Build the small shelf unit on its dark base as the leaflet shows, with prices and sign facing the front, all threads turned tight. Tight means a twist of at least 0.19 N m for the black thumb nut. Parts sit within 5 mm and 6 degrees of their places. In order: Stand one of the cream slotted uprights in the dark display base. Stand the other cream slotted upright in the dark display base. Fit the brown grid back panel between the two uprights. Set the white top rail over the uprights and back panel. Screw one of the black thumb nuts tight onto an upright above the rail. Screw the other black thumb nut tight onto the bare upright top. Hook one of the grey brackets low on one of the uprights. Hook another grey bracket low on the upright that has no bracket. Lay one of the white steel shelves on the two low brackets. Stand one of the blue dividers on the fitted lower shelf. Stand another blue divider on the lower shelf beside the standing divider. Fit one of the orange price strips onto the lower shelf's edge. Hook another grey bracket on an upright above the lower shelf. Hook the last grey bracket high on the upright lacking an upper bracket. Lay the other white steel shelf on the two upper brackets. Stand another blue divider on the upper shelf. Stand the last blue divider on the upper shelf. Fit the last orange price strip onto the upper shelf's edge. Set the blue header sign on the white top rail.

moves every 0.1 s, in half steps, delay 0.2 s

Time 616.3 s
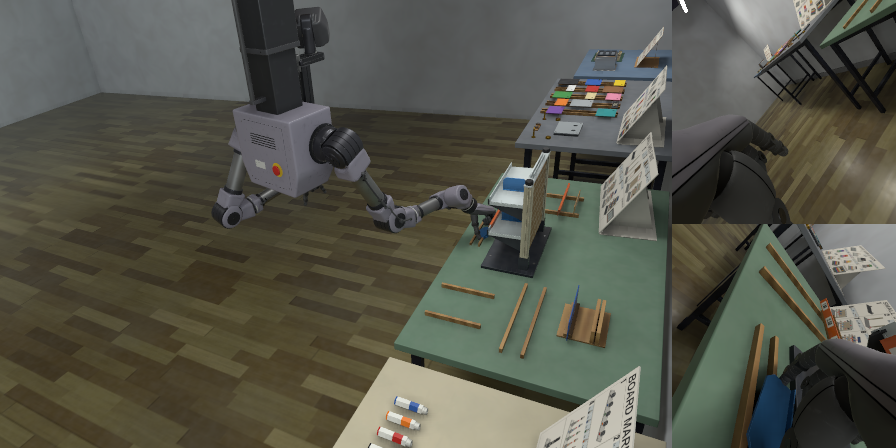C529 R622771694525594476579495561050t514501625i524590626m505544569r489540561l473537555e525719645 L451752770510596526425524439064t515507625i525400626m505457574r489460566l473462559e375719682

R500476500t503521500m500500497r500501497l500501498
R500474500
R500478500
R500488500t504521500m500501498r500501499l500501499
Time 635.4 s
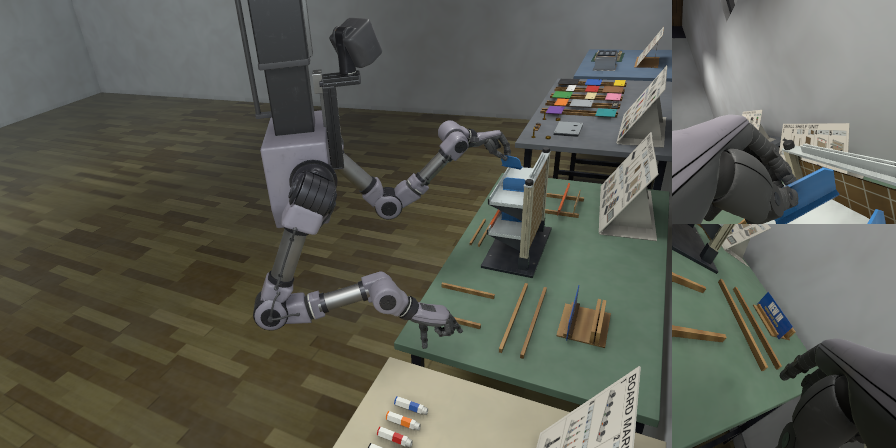C529 R549752527526596489596476513063t515493625i525600626m505544574r489541566l473538559e433720533 L631685675555582487427541446000t515459624i521446625m505448625r488457556l472460551e525710654

L531520518485472521500
L533524514485472519500
L531528512487474517500
L528526508489478515500
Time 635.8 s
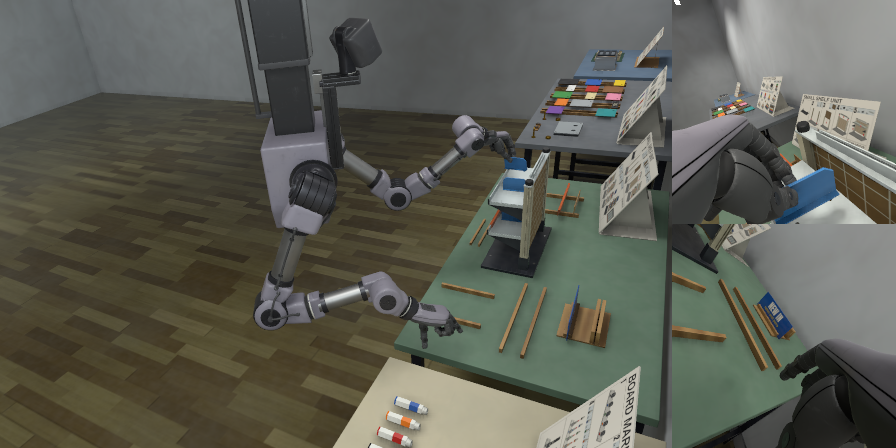C529 R549752527526596489596476513063t515493625i525600626m505544574r489541566l473538559e433720533 L637690679545588488435523427000t515459624i521446625m505448625r488457556l472460551e533702654

L522518506491482513500
L514512503493488508500
hold
hold
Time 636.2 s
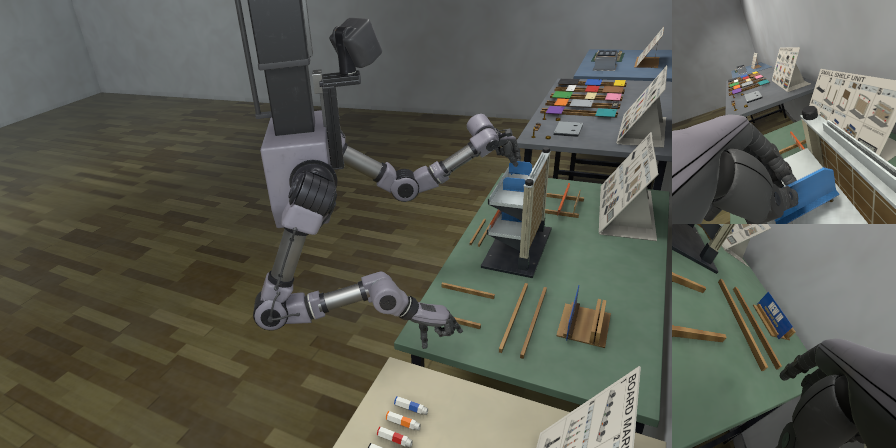C529 R549752527526596489596476513063t515493625i525600626m505544574r489541566l473538559e433720533 L642695681537592486446510417000t515459624i521446625m505448625r488457556l472460551e539694654

L500500500500500500500
hold
hold
hold
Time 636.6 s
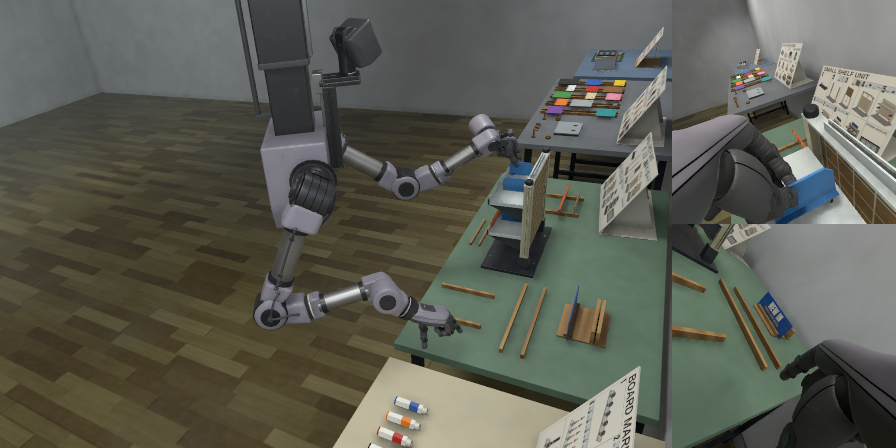C529 R549752527526596489596476513063t515493625i525600626m505544574r489541566l473538559e433720533 L642696681537592486447509416000t515459624i521446625m505448625r488457556l472460551e540693654

L500502500
L500504500500502500500
L502508500
L502510502
L502512500
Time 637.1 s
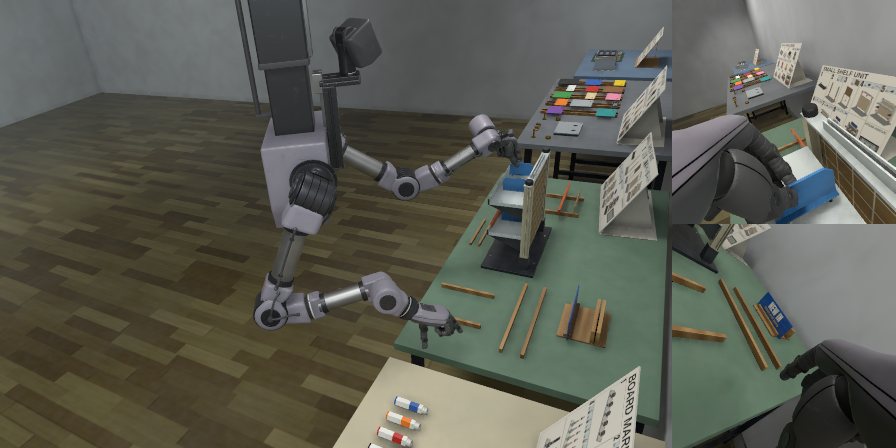C529 R549752527526596489596476513063t515493625i525600626m505544574r489541566l473538559e434720533 L643696681537592486446509416000t515459624i521446625m505448625r488457556l472460551e540693654

L500512500
L500512500
L500512500
L500510500
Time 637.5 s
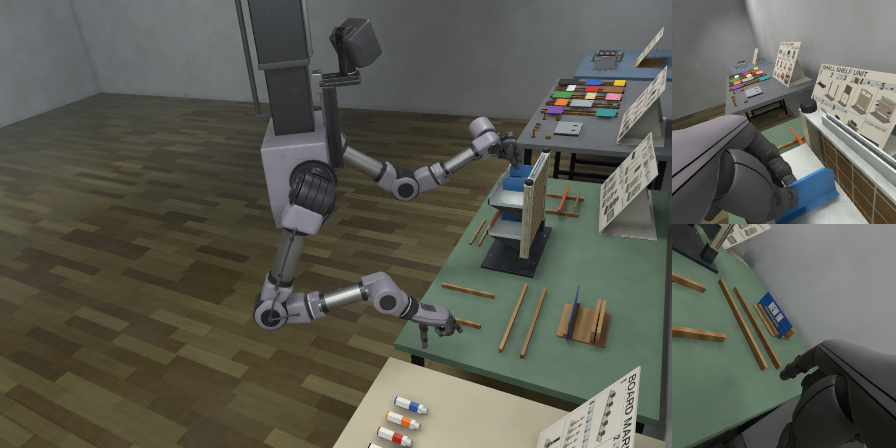C529 R549752527526596489596476513063t515493625i525600626m505544574r489541566l473538559e434720533 L643699681537592486446509416000t515459624i521446625m505448625r488457556l472460551e540694654

L500506500
hold
hold
Lt502485495i499509497m500508496
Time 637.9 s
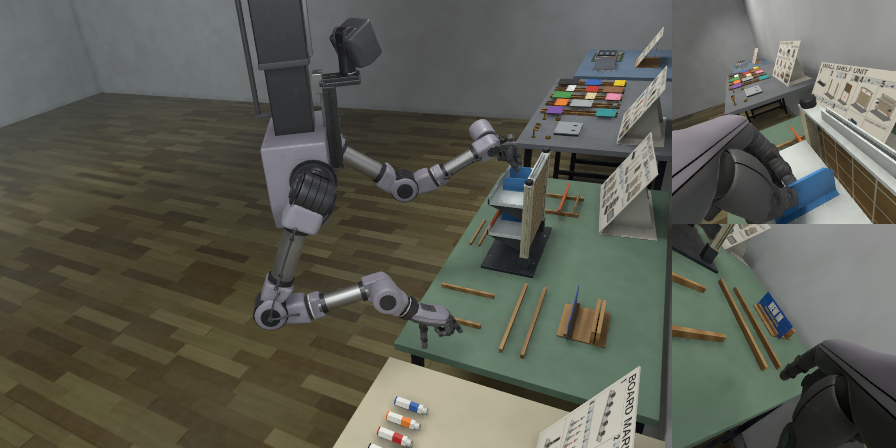C529 R549752527526596489596476513063t515493625i525600626m505544574r489541566l473538559e434720533 L643700681537592486446509416000t515459624i521446625m505448625r488457556l472460551e539695654

Lt499500500i500501500m500501500
Lt500501500i500499500m500499500
hold
Lt500500499i500499499m500499499
Lm500499500
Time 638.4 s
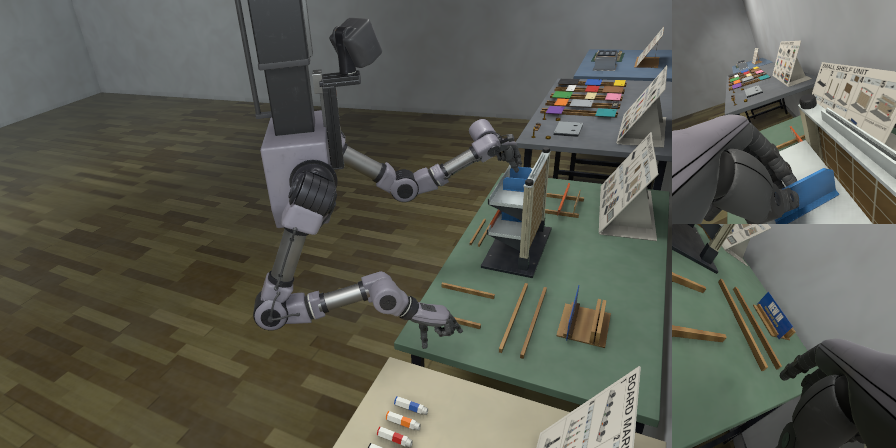C529 R549752527526596489596476513063t515493625i525600626m505544574r489541566l473538559e433720533 L643700681537592486446509416000t515461624i521445625m505447626r488457556l472460551e539695654

Lt500504500i500495500m500495500
Lt500510500i501491500m500490500r500502505l500502504
Lr500501505l501503505
Lt500506500i500496500r500501505l501502506
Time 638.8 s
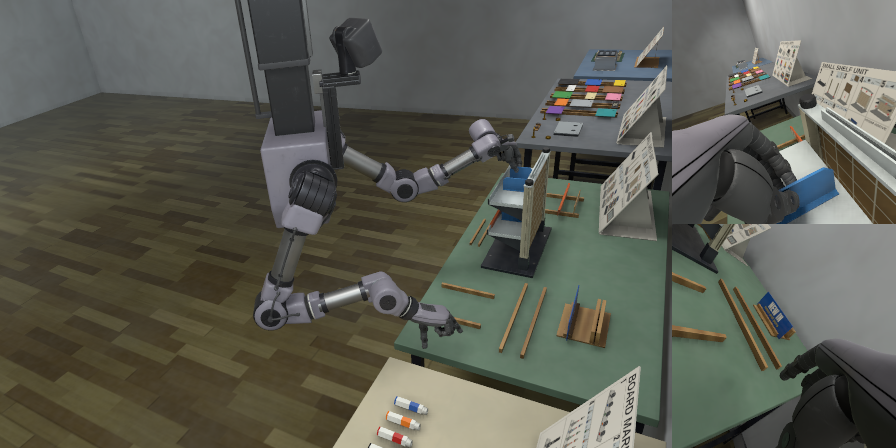C529 R549752527526596489596476513063t515493625i525600626m505544574r489541566l473538559e433720533 L643700681537592486446509416004t515462624i521443625m505444626r488457556l472460551e539695654

Lr500501505l500501504
Lr500501505l500500503
L500498500
L498492500l500500501
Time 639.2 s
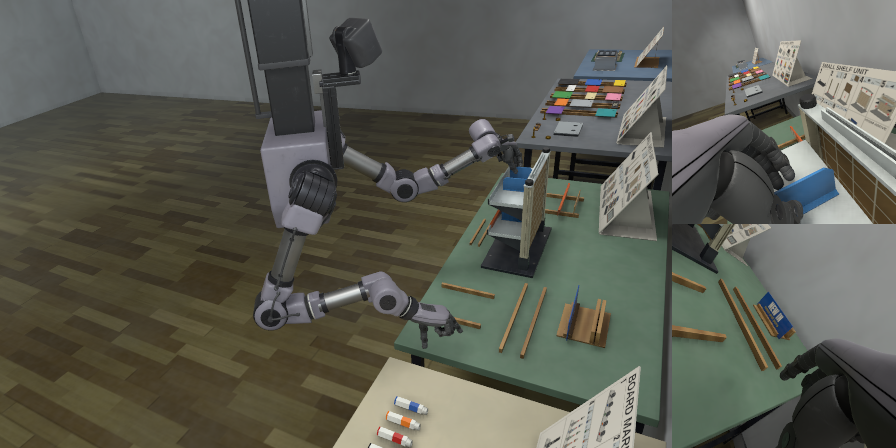C529 R549752527526596489596476513063t515493625i525600626m505544574r489541566l473538559e433720533 L643700681537592486446509416021t515471624i522436625m505435625r489459562l473462557e539695654

L494484502
L490474503
L488470505
L490474505
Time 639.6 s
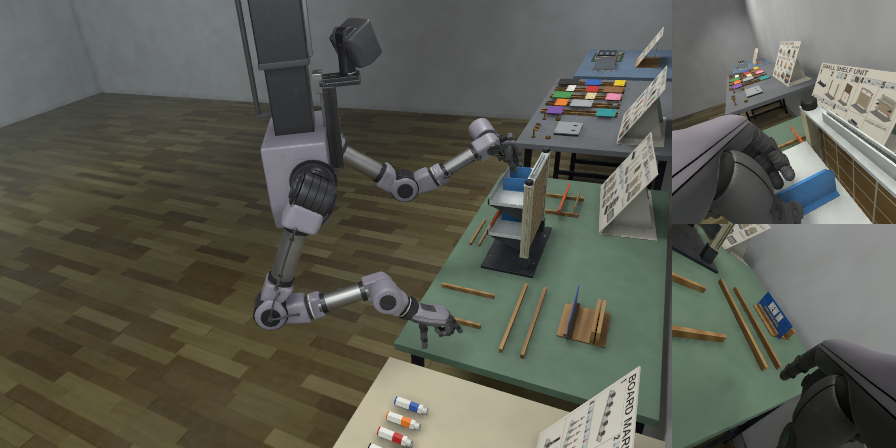C529 R549752527526596489596476513063t515493625i525600626m505544574r489541566l473538559e433720533 L642699681537592486446509416021t515471624i522436625m505435625r489460566l473462559e539694654

L492482503
hold
hold
L500500500
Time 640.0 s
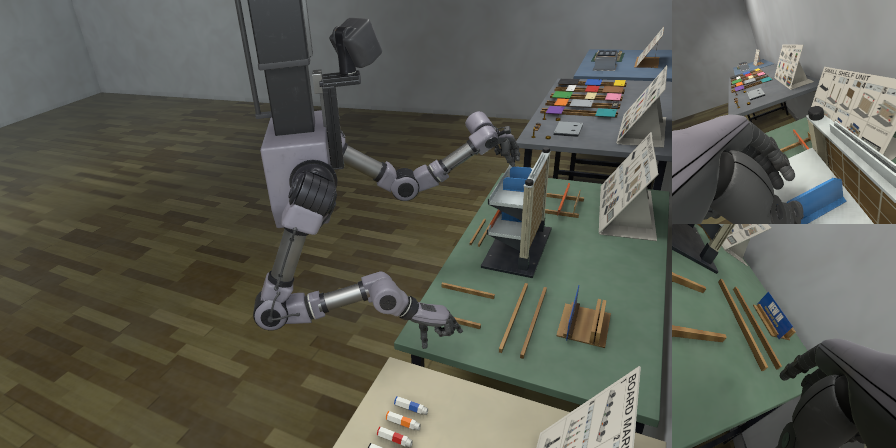C529 R549752527526596489596476513063t515493625i525600626m505544574r489541566l473538559e434720533 L640693682537592486446509416021t515471624i522436625m505435625r489460566l473463559e540694655

hold
L493498508500504500500t500502501i500497501m500497500
L484496523502508502500
L473500544504512504500t500502500
L463504564504518506500i500499500
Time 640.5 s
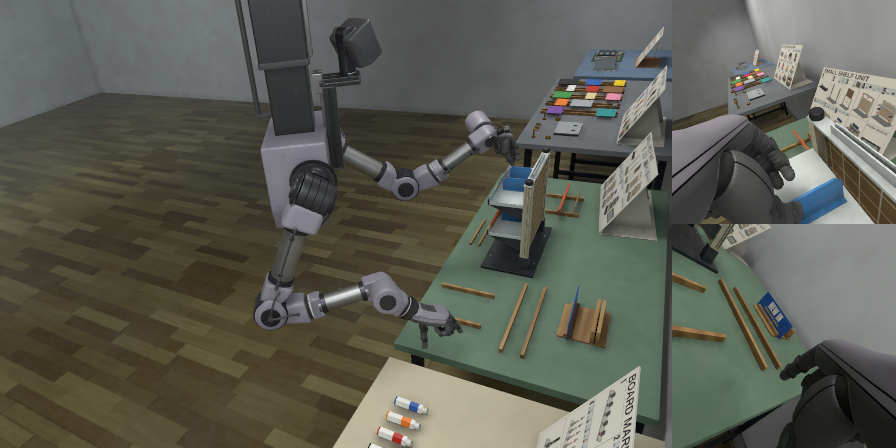C529 R549752527526596489596476513063t515493625i525600626m505544574r489541566l473538559e433720533 L639693682537592485445509417022t515472624i522435625m505435625r489460566l473463559e540694656

L455518577506522506500
L454534585506524506500
L452548587505524508500
L454552583505522508500
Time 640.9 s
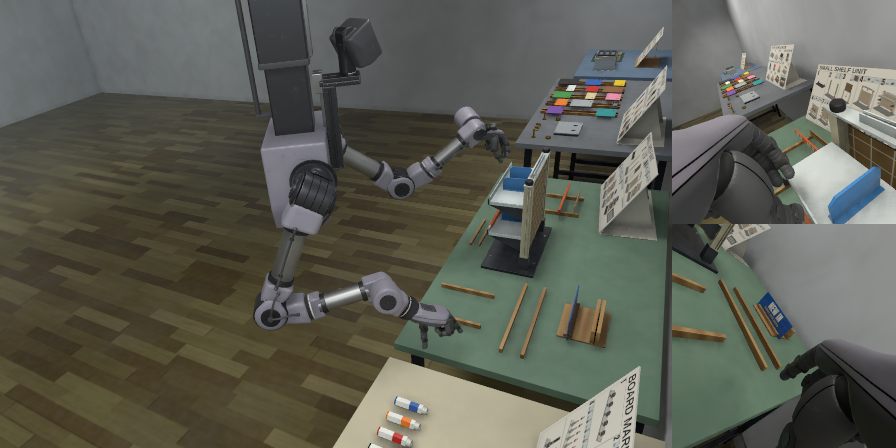C529 R549752527526596489596476513063t515493625i525600626m505544574r489541566l473538559e433720532 L632694695532593484435509424026t515474624i522433626m505432625r489460566l473463559e535698668

L454558581505522508500
L452560581506520506500
L450560581506520506500
L446558582505520508500
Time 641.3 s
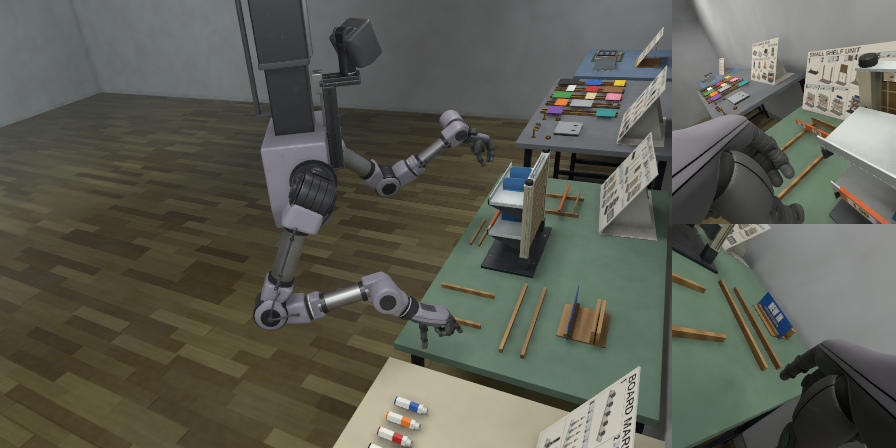C529 R549752527526596489596476513063t515493625i525600626m505544574r489541566l473538559e433720532 L622705713523596484423508437026t515474624i522433626m505432625r489460566l473463559e524703688

L446556580503520508500
L444554580504520506500
L440552580504522506500
L436550580504522506500
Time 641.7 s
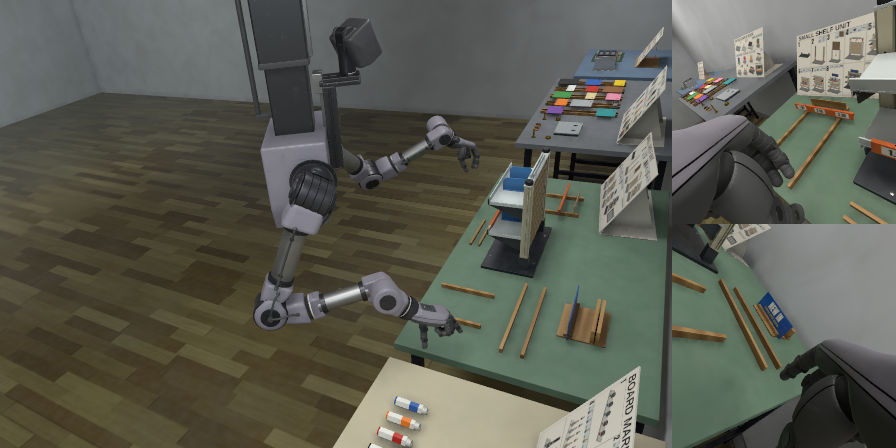C529 R549752527526596489596476513063t515493625i525600626m505544574r489541566l473538559e433720532 L611718730515598484414506450026t515474624i522433626m505432625r489460566l473463559e509703706

L437546576504520506500
L435546574504520504500
L433544572504518504500
L433542568504516504500
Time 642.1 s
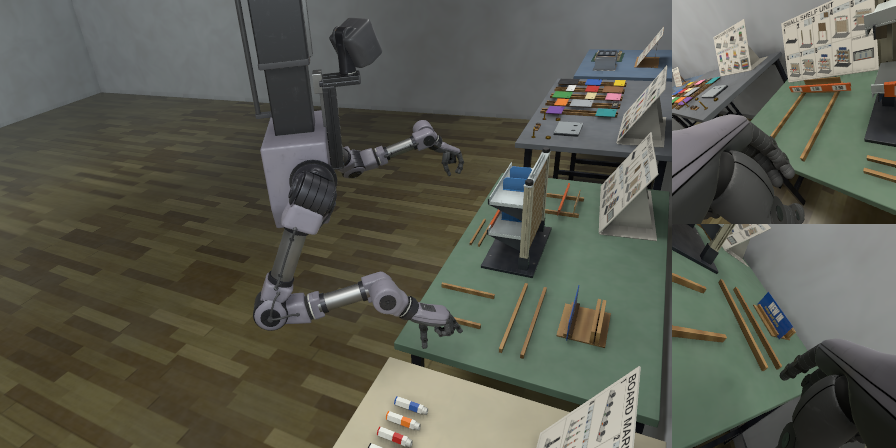C529 R549752527526596489596476513063t515493625i525600626m505544574r489541566l473538559e433720532 L598729746508599485407502464026t515474624i522433626m505432625r489460566l473463559e494697721

L444536556504514502500
L457526541502510502500
L472516526502506502500
L487508511
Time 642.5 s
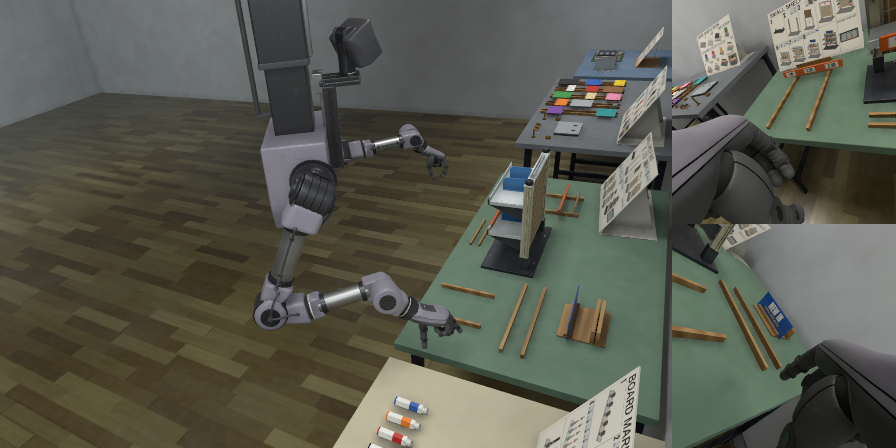C529 R549752527526596489596476513063t515493625i525600626m505544574r489541566l473538559e433720532 L584737761504599488403501476026t515474624i522433626m505432625r489460566l473462559e483688730

L498502502
hold
hold
hold
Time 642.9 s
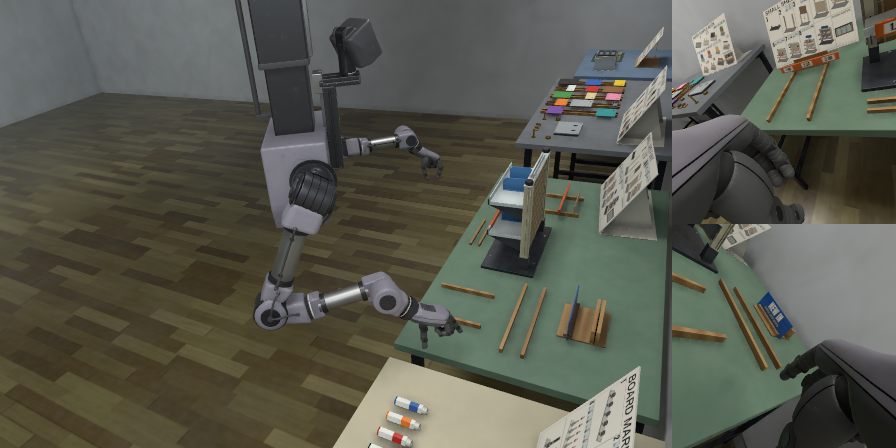C529 R549752527526596489596476513063t515493625i525600626m505544574r489541566l473538559e433720533 L580739764503599488402500479026t515474624i522433626m505432625r489460566l473463559e481686731

hold
B505503495
B514507486
B525513475
B534517466
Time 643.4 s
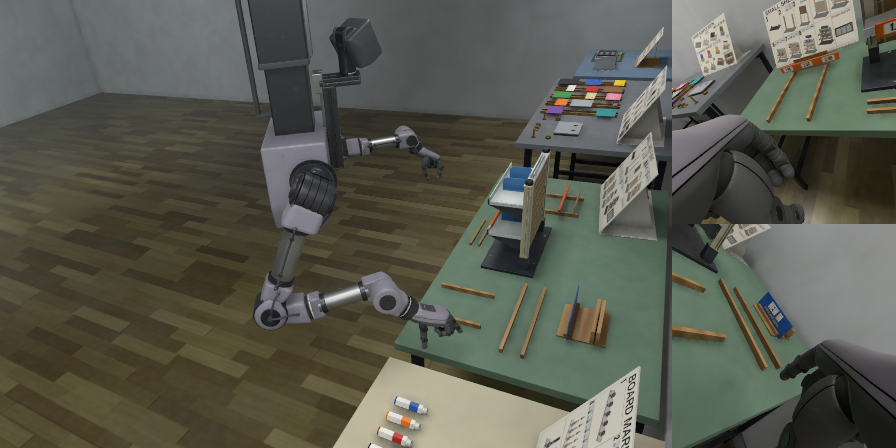C529 R549752526525596489596476513063t515493625i525600626m505544574r489541566l473538559e434720533 L581740764503599488402500479026t515474624i522433626m505432625r489460566l473463559e482686732

B543521456
B550524449
B556527444
B560528440
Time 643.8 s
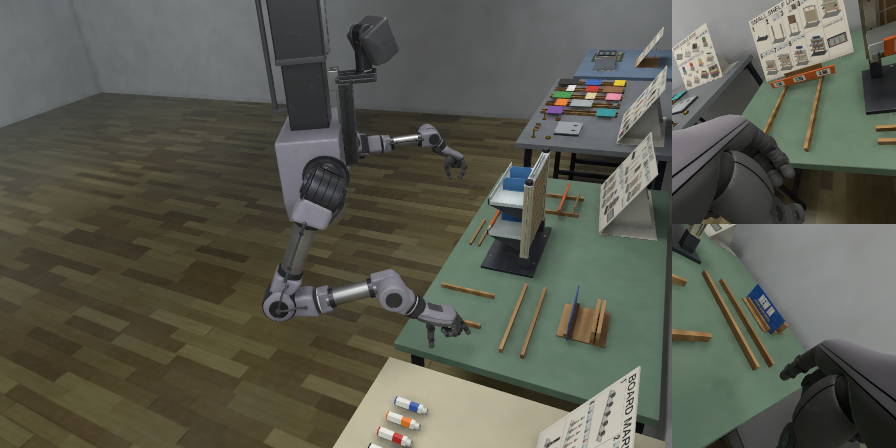C529 R555752525524596487597476503064t515493625i525600626m505544574r489541566l473538559e441720542 L609740758502599488401500488026t515474624i522433626m505432625r489460566l473463559e508686736

B562528439
B563528437
B559527441
B554526445
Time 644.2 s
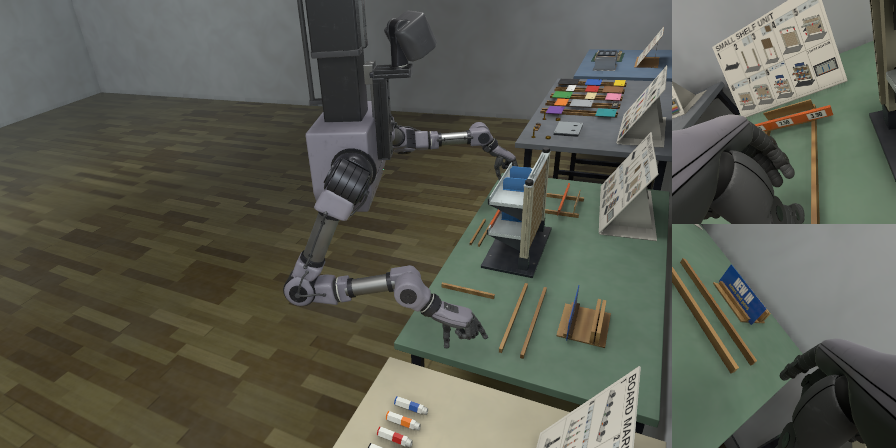C529 R565752521522596483596476486064t515493625i525600626m505544574r489541566l473538559e456719558 L660740741499599488400500506026t515474624i522433626m505432625r489460566l473462559e555686736

B549524450
B544521455
B536517463
R498500498 B526513473
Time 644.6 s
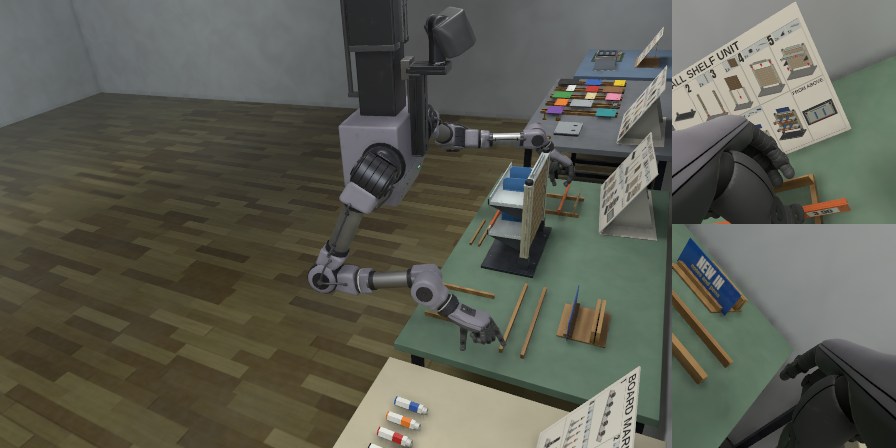C529 R575752516519596479593476471064t515493625i525600626m505544574r489541566l473538559e473720570 L704739717497599488402500522026t515474624i522433626m505432625r489460566l473462559e600686730

B515508484
B506503494
hold
hold
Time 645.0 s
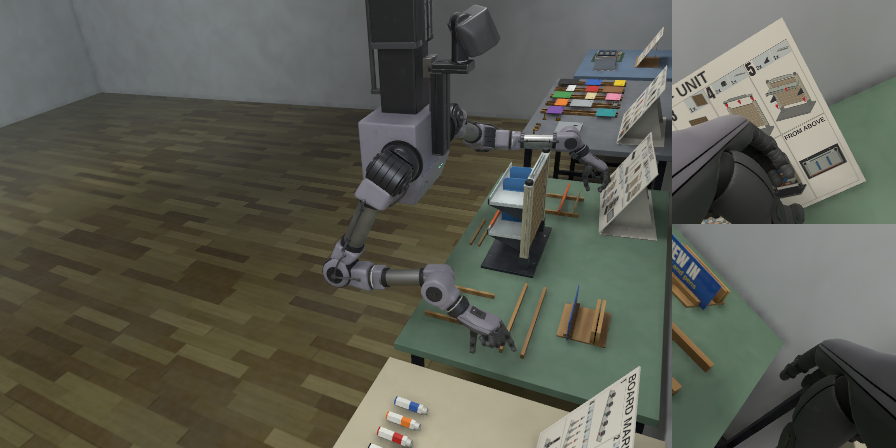C529 R579752512517596478590476463064t515493625i525600626m505544574r489541566l473538559e482720575 L726739701496599489405500530026t515474624i522433626m505432625r489460566l473462559e623686723

hold
hold
hold
hold
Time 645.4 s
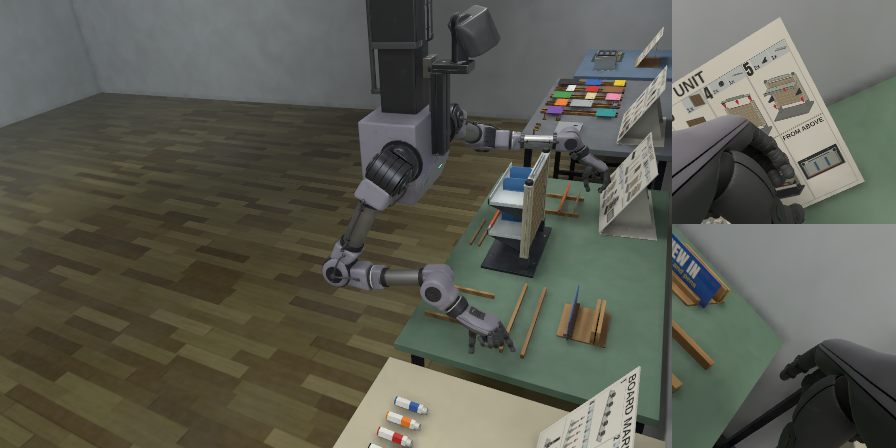C529 R579752512517596478590476463064t515493625i525600626m505544574r489541566l473538559e482720575 L725740701497599488405500530026t515474624i522433626m505432625r489460566l473462559e623686723

L498502502
L495508516502502500500
L488518531502506500500
L478528551504510498500
L471536566506512498500
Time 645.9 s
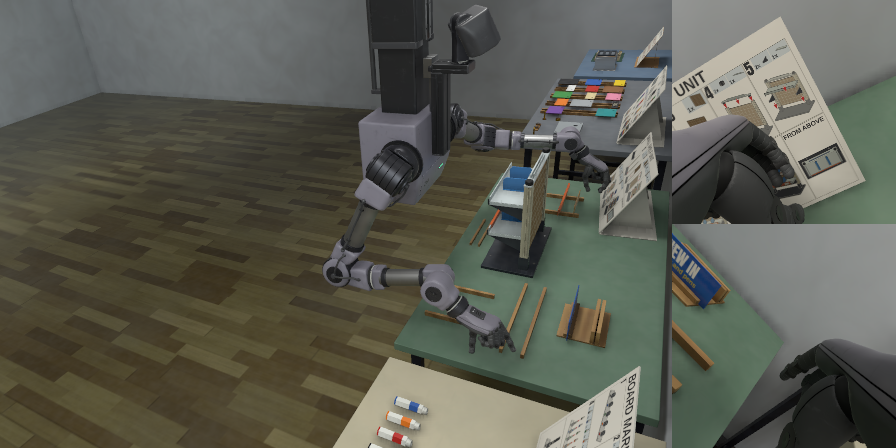C529 R579752512517596478590476463064t515493625i525600626m505544574r489541566l473538559e482720575 L725740702497599489405500531026t515474624i522433626m505432625r489460566l473462559e623686724

L467540578508514499500
L464542584508514497500
L462540582508514497500
L463536574508512497500
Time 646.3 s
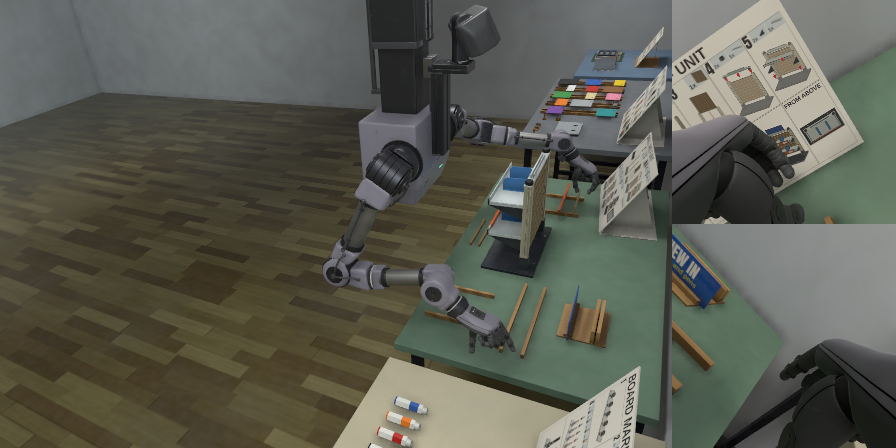C529 R579752512517596478590476463064t515493625i525600626m505544574r489541566l473538559e482719575 L719747715497600493408500539026t515474624i522433626m505432625r489460566l473462559e620681729

L470526558508510499500
L477518539506508498500
L489510519
L495504508
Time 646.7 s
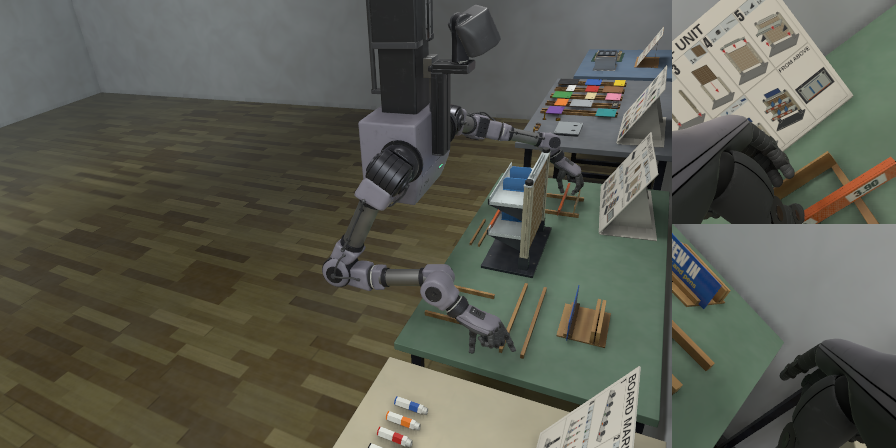C529 R579752512517596478590476463064t515493625i525600626m505544574r489541566l473538559e482719575 L712755731499600499412499547026t515474624i522433626m505432625r489460566l473462559e618677732

hold
hold
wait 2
L500500498
L498500498
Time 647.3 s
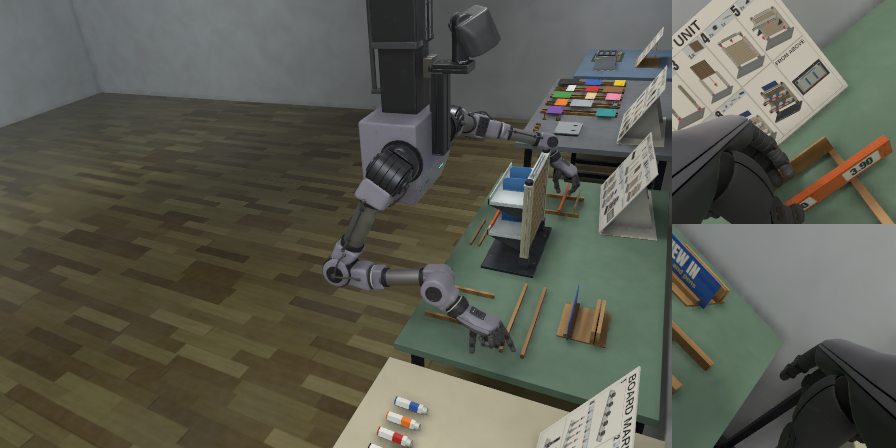C529 R579752512517596478590476463064t515493625i525600626m505544574r489541566l473538559e482720575 L711756734500600501413499549026t515474624i522433626m505432625r489460566l473462559e617676733

hold
hold
hold
L502506498
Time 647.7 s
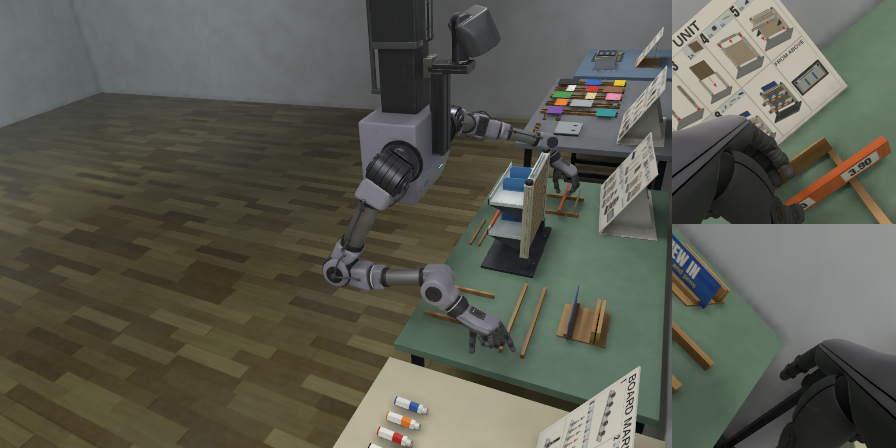C529 R579752512517596478590476463064t515493625i525600626m505544574r489541566l473538559e482720575 L710756734499600501413499549026t515474624i522433626m505432625r489460566l473462559e617676733

L502510498
L502514498500502502500
L502518500
L502520500
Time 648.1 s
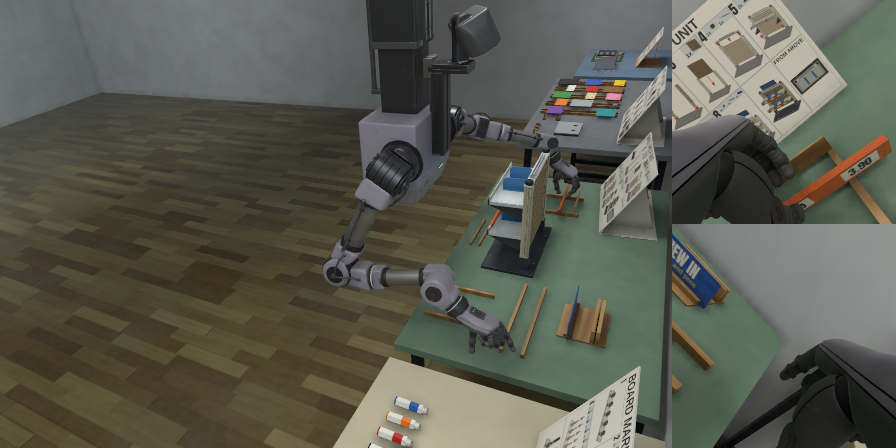C529 R579752512517596478590476463064t515493625i525600626m505544574r489541566l473538559e482720575 L711757733499600501413499549026t515474624i522433626m505432625r489460566l473462559e617677732

L500520500
L500518498
L500516500
L500512500
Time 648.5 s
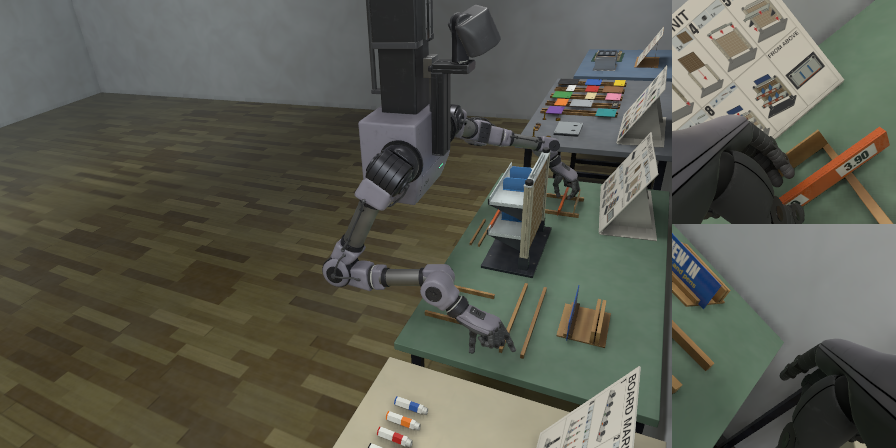C529 R579752512517596478590476463064t515493625i525600626m505544574r489541566l473538559e482720575 L711761733499600500413499549026t515474624i522433626m505432625r489460566l473462559e619682729

L500508500
L500504500
hold
hold
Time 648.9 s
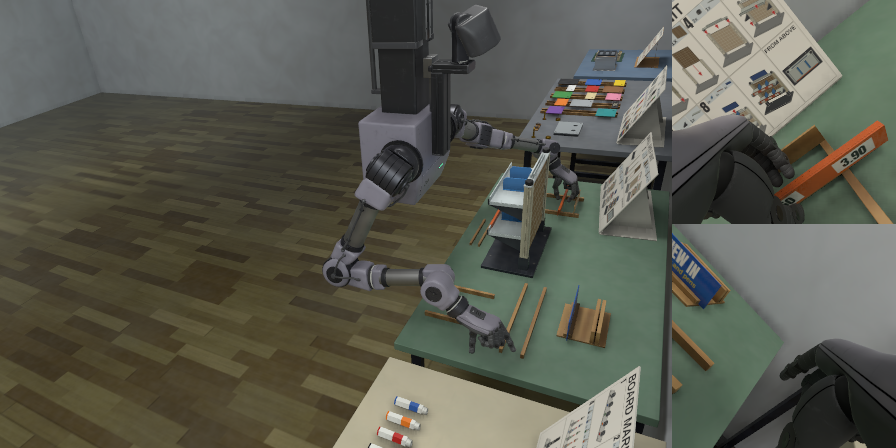C529 R579752512517596478590476463064t515493625i525600626m505544574r489541566l473538559e482720575 L711764733499600501413499549026t515474624i522433626m505432625r489460566l473462559e619684727

L500500500t500497500i500505500m500504500
Lt500495500i499506500m500505500
Li499506500m500505500
Lt500496500i499506500m500505500
Lt500496500i499506500m500505500
Lt500496500i499507500m500505500
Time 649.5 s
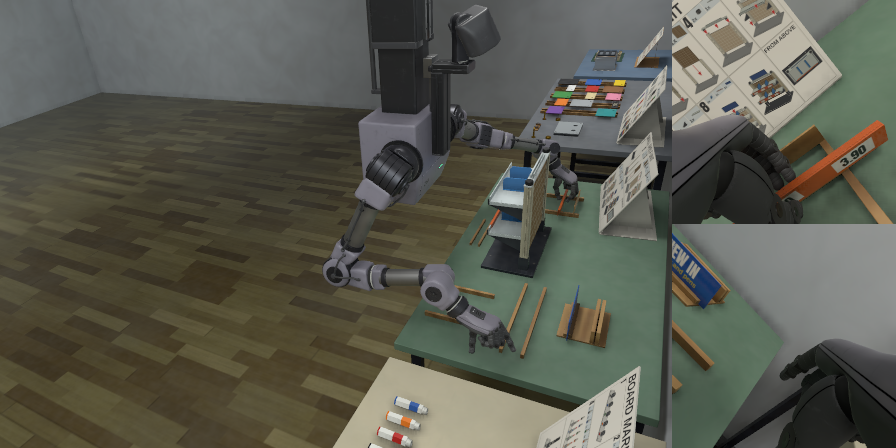C529 R579752512517596478590476463064t515493625i525600626m505544574r489541566l473538559e482720575 L711764733499600501413499549017t515470624i522438626m505437625r489460566l473462559e619684727

Lt500496500i499507499m500506499
Lt500496500i500504499m500506500
Lt499500500i500502499m500505500
Lt500495499i500505499m500501499
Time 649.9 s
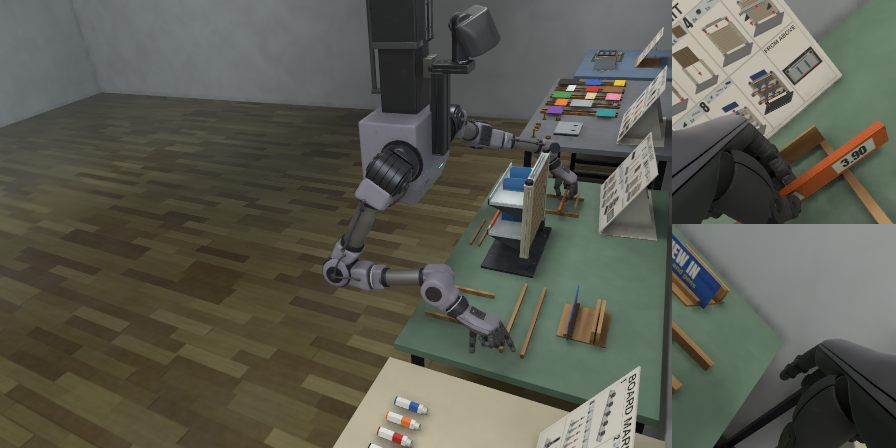C529 R579752512517596478590476463064t515493625i525600626m505544574r489541566l473538559e482720575 L711764733499600501413499549007t515465624i521444626m505443625r489460566l473462559e619684727

Lt501487495i499509497m500504496r500500498l500500498
Lt503479492i499513495m500508495r500500497
Lt503479492m500509495l500500497
Lt503481492i499514494r500500497
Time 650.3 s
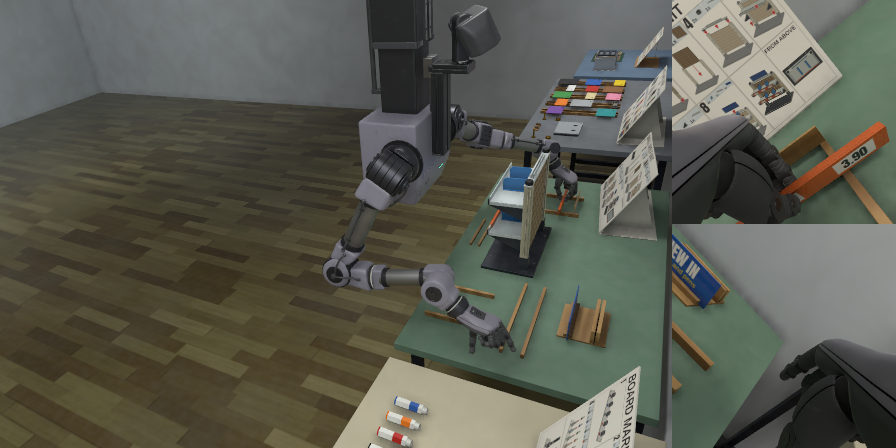C529 R579752512517596478590476463064t515493625i525600626m505544574r489541566l473538559e482720575 L711764733499600501413499549004t515464624i521445626m505445625r489460565l473462559e619684727

Lr500500497l500500498
L500496500l500500498
L500488502r500500497l500500498
L500482502
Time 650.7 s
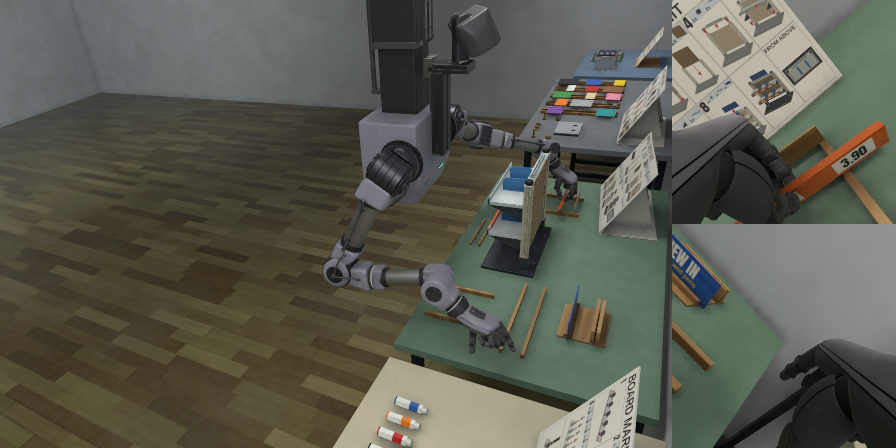C529 R579752512517596478590476463064t515493625i525600626m505544574r489541566l473538559e482720575 L711764733499600500413499549003t515463624i521446626m505445625r489460561l473462556e619684727

L500476502r500499497l500499498
L498470500
L498470500
L500474500i499513495r500499499l500499499
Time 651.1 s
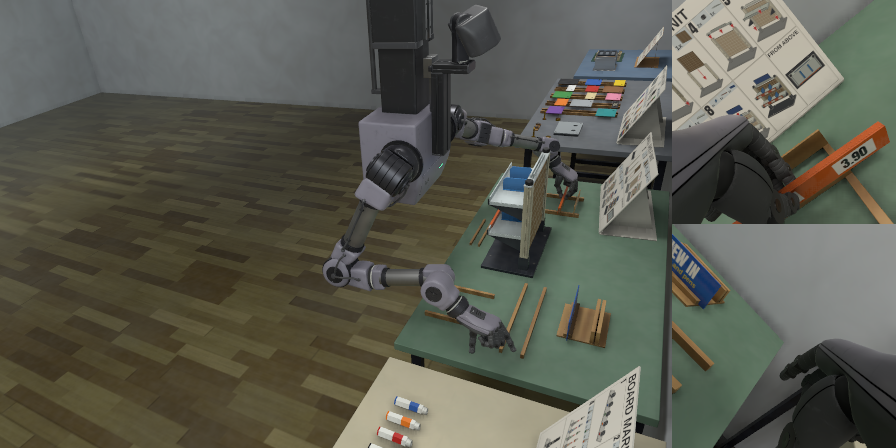C529 R579752512517596478590476463064t515493625i525600626m505544574r489541566l473538559e482720575 L711760733499600501413499549003t515463624i521446626m505445625r488459558l473462553e619681729

L500482500
L500492500
L500498500r500499499l500499499
hold
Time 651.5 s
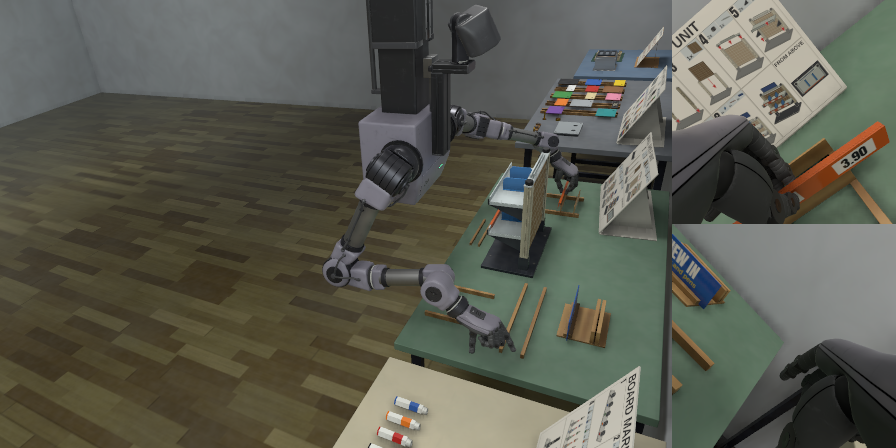C529 R579752512517596478590476463064t515493625i525600626m505544574r489541566l473538559e482720575 L711755733499600501413498549003t515463624i521446626m505445625r488458556l472461552e618676733

hold
L505492486498502500500
L512480469496504498500
L520468449494506498500
L525460436494508498500
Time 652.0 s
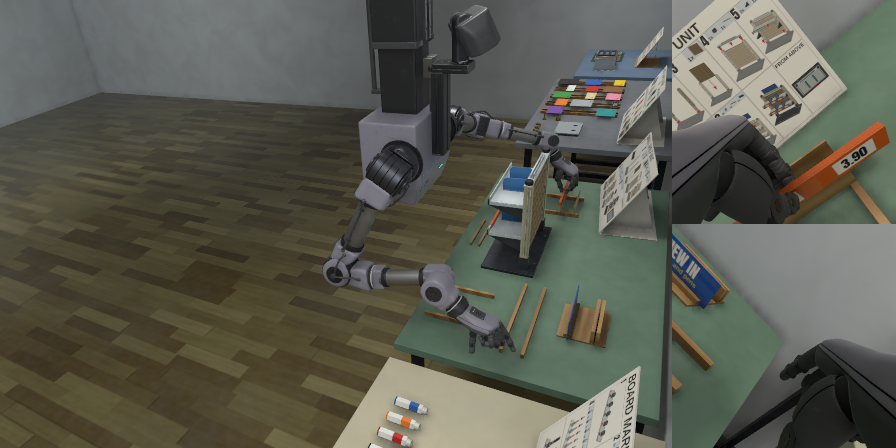C529 R579752512517596478590476463064t515493625i525600626m505544574r489541566l473538559e482720575 L711754732499600500413499550003t515463624i521446626m505445625r488457556l472460551e618675733

L525452428492510495500
L526446420490510493500
L526442418490508493500
L524440415490508495500
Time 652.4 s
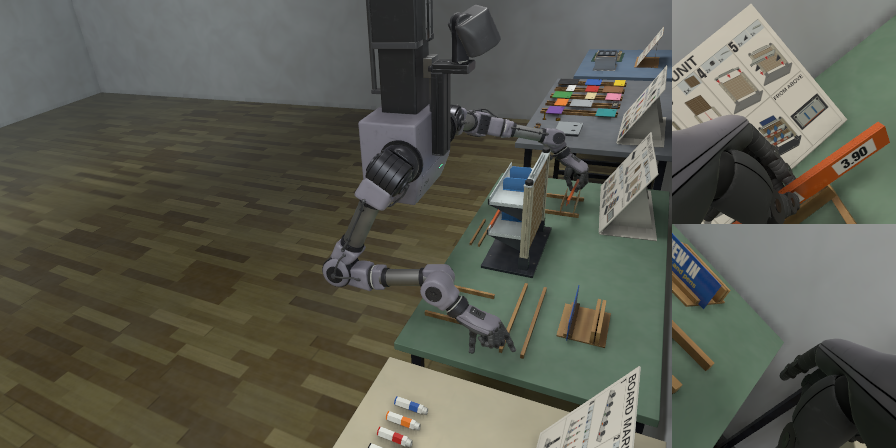C529 R579752512517596478590476463064t515493625i525600626m505544574r489541566l473538559e482720575 L716746719501600496416503555003t515463624i521446626m505445625r488457556l472460551e619673733

L522440417490510493500
L520440419490510493500
L516438417488510493500
L514438419489508491500
